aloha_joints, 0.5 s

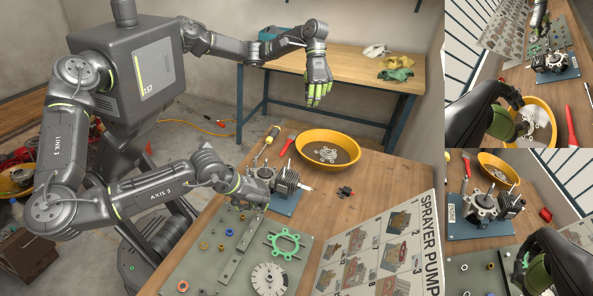R joints 48 48 -58 110 61 -57 7, 476 -133 902, 3 3 -100, 69 72 4, 0, tips 18 36 106, 19 54 108, 7 45 62, -10 43 55, -22 42 51. L joints 49 52 -25 95 87 -88 -33, 493 281 1032, 2 -1 -100, -48 87 -1, 26, tips 15 -26 124, 23 -67 125, 6 -67 125, -10 -40 66, -21 -39 60. Torso joints 449. Base. Camera 662 -599 1476, -40 69 -60, 87 49 -2
[0.855, 0.903, -0.438, 1.662, 1.523, -1.544, -0.576, 0.27, 0.015, -0.026, 0.124, 0.023, -0.067, 0.125, 0.006, -0.067, 0.125, -0.010, -0.040, 0.066, -0.021, -0.039, 0.060, 0.846, 0.845, -1.019, 1.912, 1.059, -1.003, 0.114, 0.00, 0.018, 0.036, 0.106, 0.019, 0.054, 0.108, 0.007, 0.045, 0.062, -0.010, 0.043, 0.055, -0.022, 0.042, 0.051, 0.449, 0.000, 0.000, 0.000]

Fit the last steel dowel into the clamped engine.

[0.855, 0.903, -0.437, 1.662, 1.523, -1.544, -0.576, 0.27, 0.015, -0.026, 0.125, 0.023, -0.068, 0.125, 0.006, -0.068, 0.125, -0.010, -0.040, 0.065, -0.021, -0.040, 0.060, 0.853, 0.425, -1.063, 2.019, 0.362, -1.652, 1.063, 0.00, 0.018, 0.040, 0.104, 0.020, 0.049, 0.105, 0.007, 0.045, 0.062, -0.010, 0.043, 0.055, -0.022, 0.042, 0.051, 0.449, 0.000, 0.000, 0.000]
